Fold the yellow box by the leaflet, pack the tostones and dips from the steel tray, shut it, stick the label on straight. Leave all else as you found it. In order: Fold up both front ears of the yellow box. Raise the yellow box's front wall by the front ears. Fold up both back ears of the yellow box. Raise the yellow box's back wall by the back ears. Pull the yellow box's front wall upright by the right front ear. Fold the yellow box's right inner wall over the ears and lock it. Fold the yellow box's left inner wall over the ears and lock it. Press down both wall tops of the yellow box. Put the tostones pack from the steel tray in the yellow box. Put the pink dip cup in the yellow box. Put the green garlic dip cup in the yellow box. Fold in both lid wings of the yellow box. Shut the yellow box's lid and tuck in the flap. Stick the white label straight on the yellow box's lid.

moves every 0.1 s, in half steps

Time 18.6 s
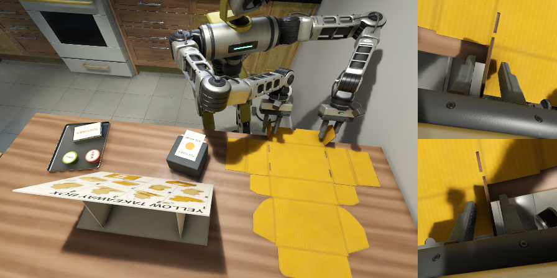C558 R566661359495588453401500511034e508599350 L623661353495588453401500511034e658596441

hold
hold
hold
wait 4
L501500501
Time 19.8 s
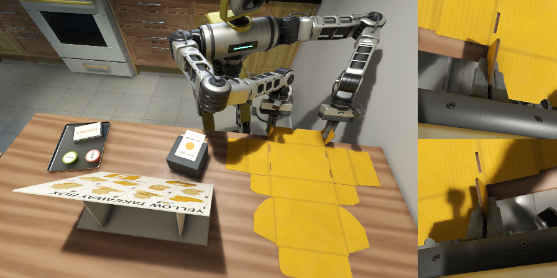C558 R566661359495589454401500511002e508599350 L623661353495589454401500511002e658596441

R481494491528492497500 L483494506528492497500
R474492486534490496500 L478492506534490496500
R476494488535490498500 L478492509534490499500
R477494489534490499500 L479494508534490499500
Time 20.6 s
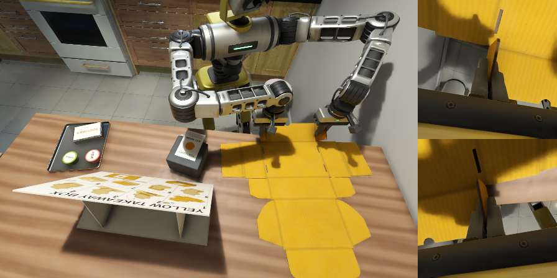C558 R557658354500600501400500496002e486604344 L614658356500600501400500496002e650586417

R480498486534490502500 L479496505534490502500
R481498485534490502500 L479498505534490502500
R480498483534490502500 L480498503534490502500
R481498485534492505500 L480498503534490505500
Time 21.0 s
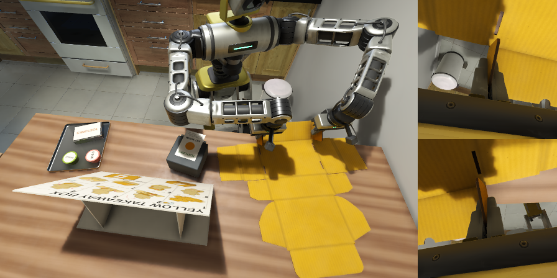C558 R552657350498596526401500489002e482608344 L610657357497596526401500489002e643586406

R484500485534490505500 L480500503534490505500
R484500485534490505500 L482500505533492504500
R484500485533490506500 L482502502533492504500
R488502486533492506500e527502504 L487502499533492506500
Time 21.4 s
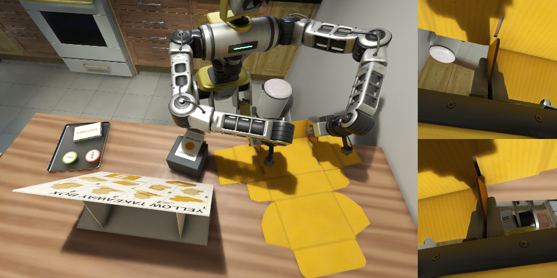C558 R549657347491587549402500482002e485611344 L606657357491587549402500483002e636589397

R493502487534496508500e534494505 L493502496533494506500
R497504486534498508500e545496507 L497504492534498505500
R500504489533500506528e548504510 L500504492531500505528
R501502493518500504500 L500502494518500504500
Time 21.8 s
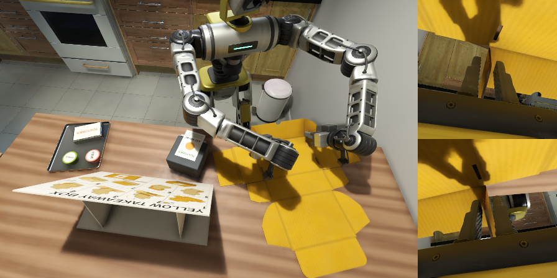C558 R549658345487572568402500481029e494611346 L605658356487573568402500481030e626597387

hold
hold
R500500494497500500500 L503500494
R505498469486500497500e507474501 L508498469486500497500
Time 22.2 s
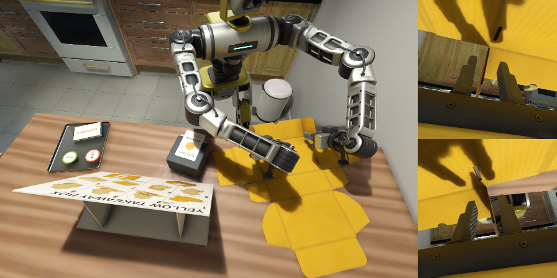C558 R549657343487573567402500481030e496611346 L605657354487573567402500481030e625598386

R510496440472500495503e514458503 L514496442470500494503
R511492428464500494500 L518492429463500492500
R507494426464500494500 L521494429464500494503
R500498425464500491500 L528498430464500494500
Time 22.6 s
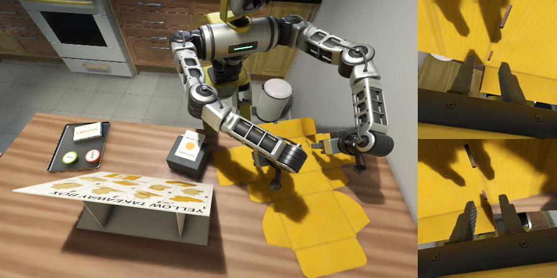C558 R551656328491588547402500481033e499603346 L609656340491588547402500481035e622595385

R491504425464502488500 L535504434465498497500
R480508425466502487500 L545508438463498498500
R474510426467502488503 L554510441463498498500
R471510426467502488500 L555510442465498499500
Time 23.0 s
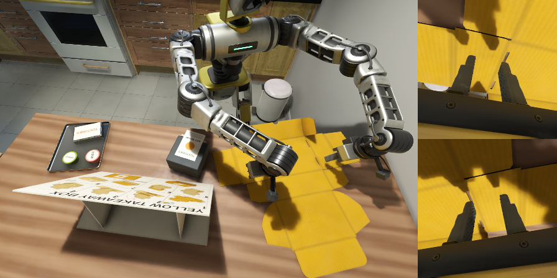C558 R546658312500597523402504481036e492600345 L620658326492597521402496480035e624595386

R470510427466502487500 L555510445465498499500
R473512436469500487500 L548512449467500499500
R480514448474500489500 L540516458472500501500
R488522466486502495500 L525522474483500500500
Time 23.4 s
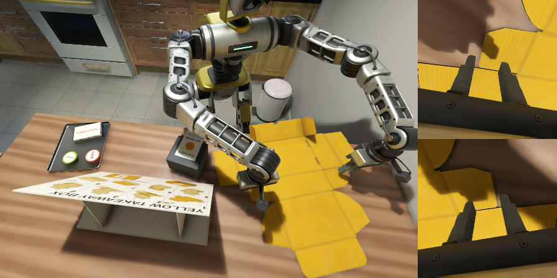C558 R541661299508600502402509481036e482599344 L629661317491600500402491481035e627597388

R494528486 L511526488
R498530496 L501530496
R500528500 L500528500
R500518500 L500518500
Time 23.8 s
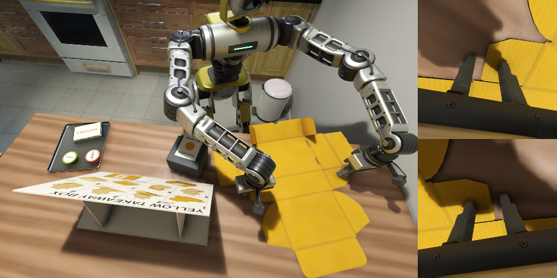C558 R541666298508600502402509481036e482602344 L630666316491600498402491481034e627601387

L500506500
hold
hold
R506506500 L494506497
R513504501 L489504495
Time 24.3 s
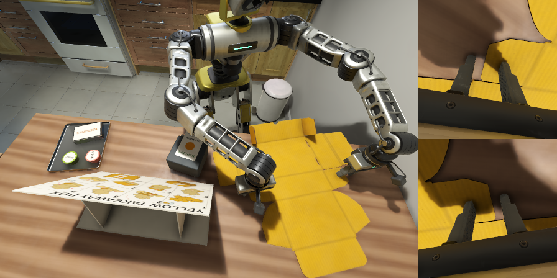C558 R541666298508600502402508481037e482603344 L630666316492600499402492481035e627601387

R521504504 L480504492e490494496
R526502505501500496497 L474502492499500504500
R518488504503500486500 L480488495497500514500
R511472503504500476500 L490472499496500524500
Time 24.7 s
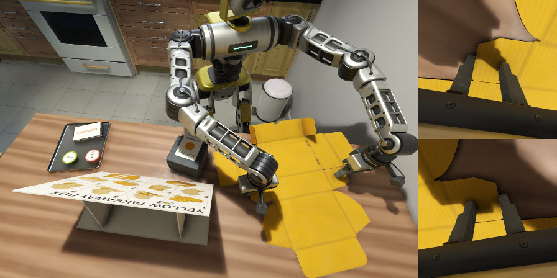C558 R544665298513599502403513482035e483602344 L627665314487599497403486481036e626600387

R513458504505498469500 L487460499494502530500
R517454505508498466500 L482454496492502534500
R524454507508500466500 L474454495494502536500
R531456508508500466500 L469456495495500534500
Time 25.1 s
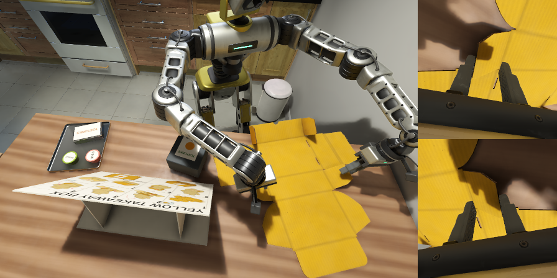C558 R546655299535593506408536483035e474602344 L625655314465593493408464482036e628600388

R538460509506498467500 L460462492495500531500
R545472510505498474500 L453472491496502527500
R558492514504500484500 L440494490498502517500
R571514515 L429516487
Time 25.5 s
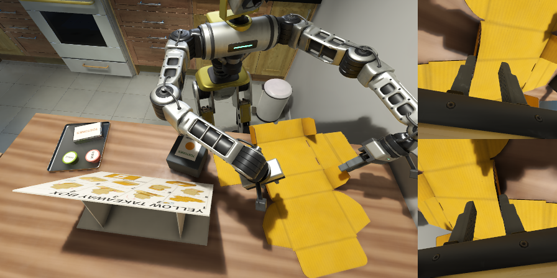C558 R555647301549587508415550484033e474602344 L616647312452587489414451484034e628599388

R577536515503498497500 L423536485
R571556515 L428556486
R555574512 L445574488
R548544507 L455546490
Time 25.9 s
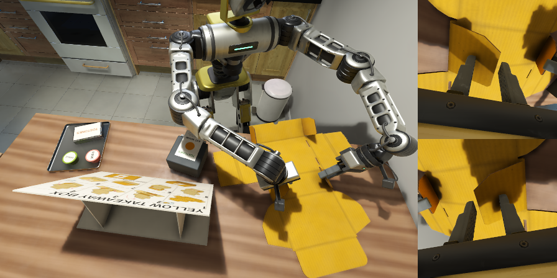C558 R569656303549587510415550484034e485606344 L602657309451587491415450483035e626602387

R530528509 L466528498
R523530505 L476530496
R513520501 L489522497
R503504500499500501500 L499504499499500499500
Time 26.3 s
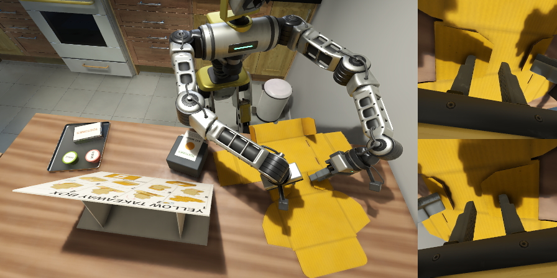C558 R572661304549587510415550484034e490609345 L598661309451587491415450484035e625605386

R486488497493502513500 L516486501500498486500
R472478492489502526500 L531476502501496473500
R464476488487502531500 L538468506499496466500
R464486488487502534500 L537466508501498465500
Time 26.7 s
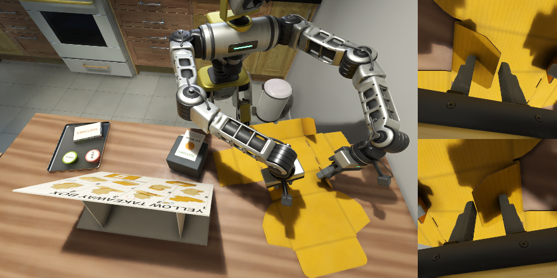C558 R567657303532595502407532481034e491603345 L604656310470595489407468482035e626598387

R464500485488502536500 L536464509501500465500e496446507
R466512484489502534500 L533462512502500463500
R467518485489502534500 L533458515503500465500
R470518485489500531500 L531460513504498467500
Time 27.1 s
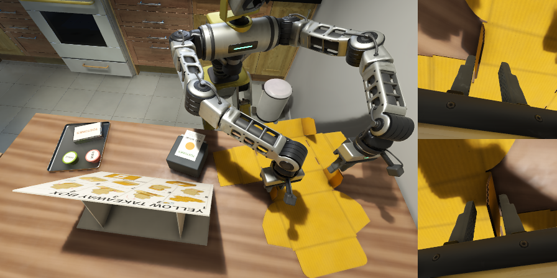C558 R559659299507600493402506481034e497599346 L612647313495599491402494481035e625587389

R481512491493500519500 L520476508501498479500
hold
hold
R500500500500500500466 L500500500
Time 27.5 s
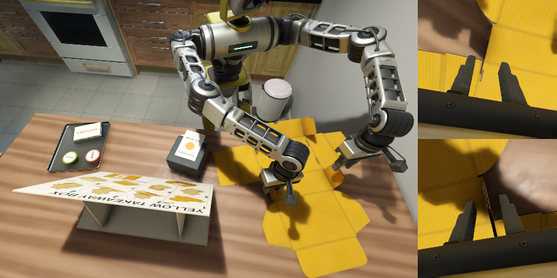C558 R558660298502600491402500481034e500599347 L613645313502600491402500481035e624584389

hold
hold
hold
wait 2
R499494501486500497500 L499498504501502501500
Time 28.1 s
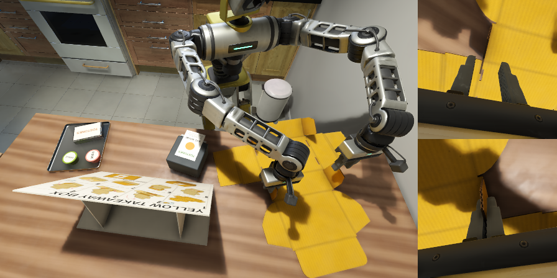C558 R558660298502600491402500481002e500599347 L613645313502600491402500481035e624584389

R499490504472500495500 L499496510
R497488509464500494500 L497494514
R499488510464500494500 L497494514503500500500
R499490510467500494500 L497494511
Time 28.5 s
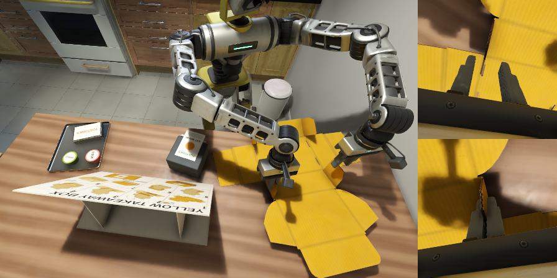C558 R557658300506595469402500482002e489593345 L613644316501600492402500482035e626583391

R497492511467500494500 L497496511
R497492511464500494500e479468505 L499496513501502501500
R499492513464498494500 L499496513
R499494513464498494500 L497498511501500501500
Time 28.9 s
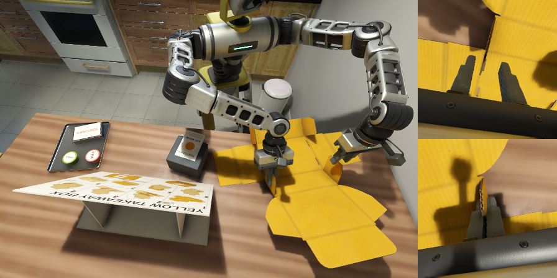C558 R557656303510584446402500481002e484587346 L613643319500600493402499482035e628581392

R499494513464500494500 L497502511501500501500
R499496513464500494500 L499506510
R499496513464500494500 L499514507
R496498513467500494500 L499530504
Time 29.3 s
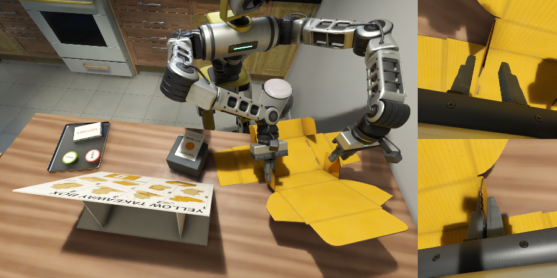C558 R556654306514567427402500481002e484585346 L612644321500600494402499482035e629581394

R497498511469500495500e514504500 L500544503
R499500507479500496500 L500550500
L500548500
L500530500
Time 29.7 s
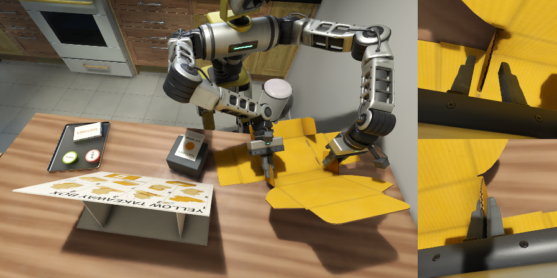C558 R556654307516555418402500481002e486586346 L612654321500600494402499482035e630585393

hold
hold
L499500499500500500484
hold
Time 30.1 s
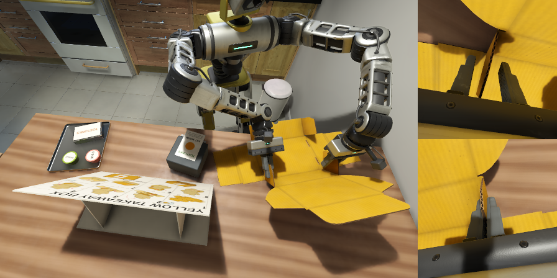C558 R556654307516555418402500481002e486586346 L612655321500600494402499482033e630586393

L500500500
hold
L500500500500500500482
hold
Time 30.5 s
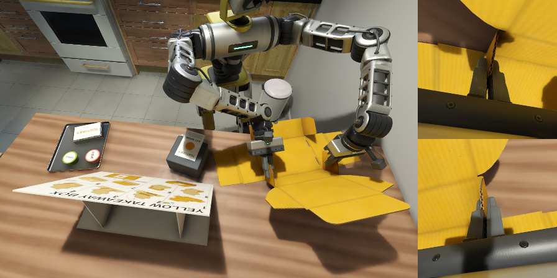C558 R556654307516555418402500481002e486586346 L612655321500600494402499482002e630586393

R500502500499500501538
hold
hold
hold
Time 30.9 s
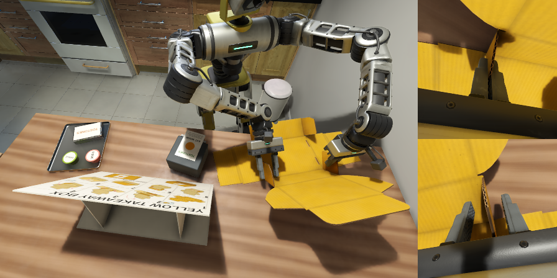C558 R556654308516554418402500481040e486586346 L612655321500600495402499482002e630586392

R500492500 L500500500500500500500
R497460511
R495428526501500499504
R491430544506500500500e479448516
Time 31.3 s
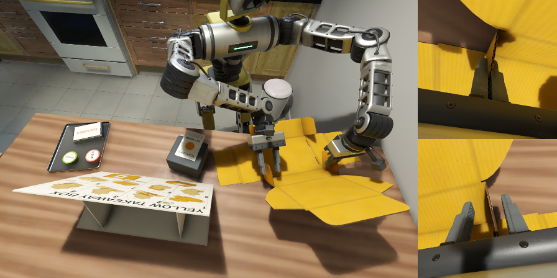C558 R555646310516555418402500481040e484582347 L612655321500600495402499482002e630586392

R489452561511500503500e486454517
R485478580518502504500e490468513
R481498592523502505500e495480509
R480510599526500505500e497488506
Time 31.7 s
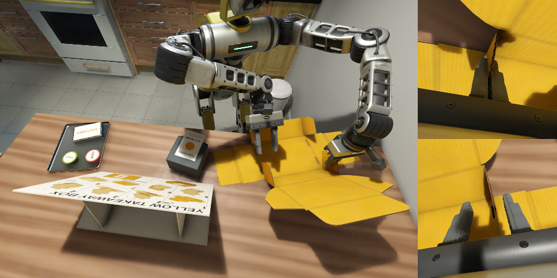C558 R552640327515564425402500481044e481574350 L612655321500600495402499482002e630586392

R481514601527500506500e502490504
R481514601527500506500e506492503
R482512597526500505500e509496503
R487508560517502502500
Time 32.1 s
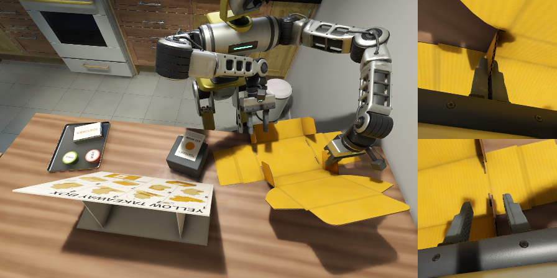C558 R548642348512578438402500481044e482572351 L612655321500600495402499482002e630586392

R496504521
hold
hold
R500536497492500500500
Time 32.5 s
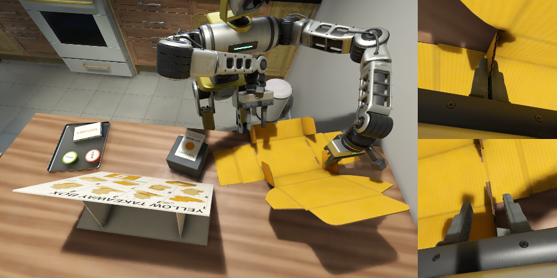C558 R548643351511580441402500481044e482572351 L612655321500600495402499482002e630586392

R501568496483500498500
R503570497484500496500
R501554499487498496500
R500530500
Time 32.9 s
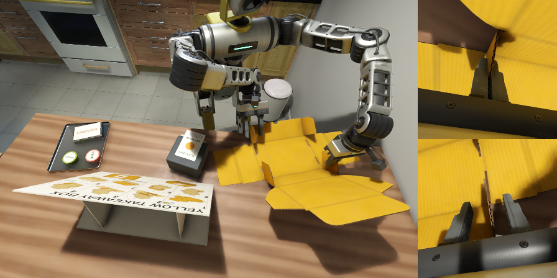C558 R548656350513573432402500481044e491580349 L612655321500600496402499482002e630586392

hold
R500500500
R500500500500500500485
hold
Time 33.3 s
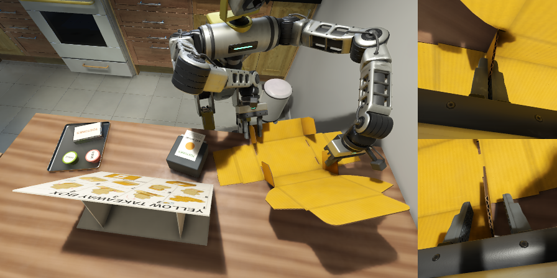C558 R548657350514572432402500481035e492581349 L612655321500600496402499482002e630586392

hold
hold
R500500500500500500486
hold
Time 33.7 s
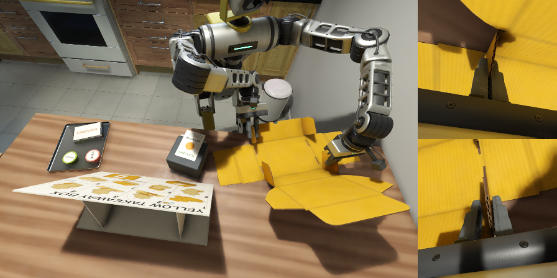C558 R548657350514572432402500481015e492581349 L612655321500600496402499482002e630586392

R500500500500500500485
hold
R500500500503500500500
R500500494514500503500e480490500
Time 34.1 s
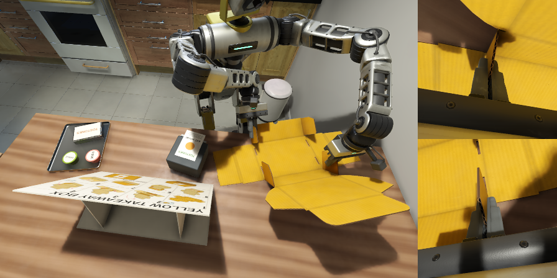C558 R548657350513572432402500481002e491581349 L612655321500600496402499482002e630586392

R501500490527500506500
R503500489533500506500
R503500489533500506500
R503500489533500506500
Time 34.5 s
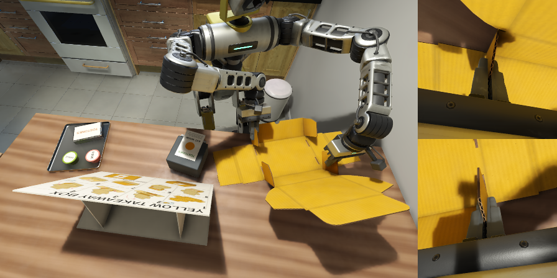C558 R548657348510586450402500481002e483580348 L612655321500600495402499482002e630586392

R503500489533502506500
R501502487533502506500
R501502487533500506500 L500500500496500499500
R503502489534500508500 L500502503484500496500
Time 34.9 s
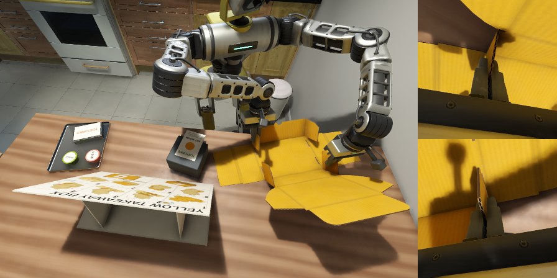C558 R549657345505596473402500481002e478583347 L612655321500600494402499482002e630586393

R503502489534500508500 L500502508472502495500
R503504489533500506500 L500504514464502494500
R501504490533500506500 L500506514464500494500
R503506491536500506500 L499506513466500492500
